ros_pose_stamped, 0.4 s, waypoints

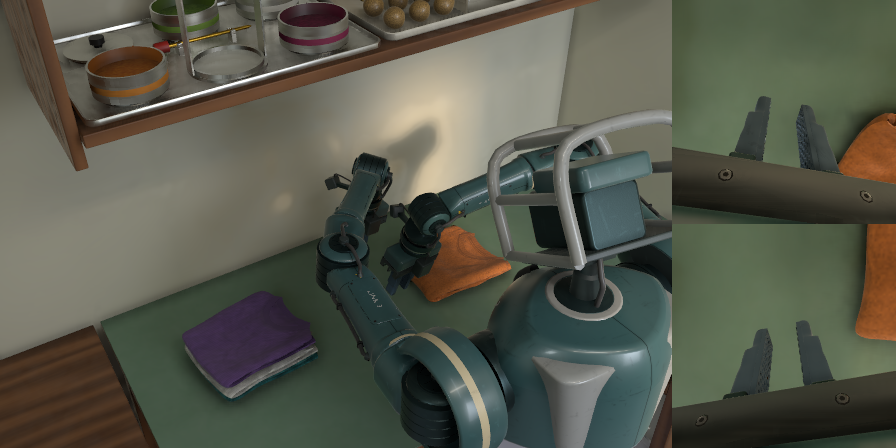R 467 9 80, 26 14 -95, 16 -98 -10, 24. L 611 28 81, 12 15 -98, 15 -98 -14, 25. Base. Camera -476 649 1075, 71 -38 -59, -50 -87 -4
right_pose: {position: {x: 0.4668, y: 0.0088, z: 0.0796}, orientation: {x: -0.986, y: -0.072, z: -0.138, w: 0.061}}
right_gripper: {position: 0.0239}
left_pose: {position: {x: 0.6105, y: 0.0280, z: 0.0814}, orientation: {x: -0.993, y: -0.069, z: -0.067, w: 0.073}}
left_gripper: {position: 0.0254}
base: {forward: 0.0000, left: 0.0000, turn_left: 0.000}

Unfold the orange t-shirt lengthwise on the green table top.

right_pose: {position: {x: 0.4665, y: 0.0078, z: 0.0796}, orientation: {x: -0.986, y: -0.073, z: -0.139, w: 0.061}}
left_pose: {position: {x: 0.6107, y: 0.0272, z: 0.0813}, orientation: {x: -0.993, y: -0.069, z: -0.068, w: 0.074}}
base: {forward: 0.0026, left: -0.0295, turn_left: -0.022}
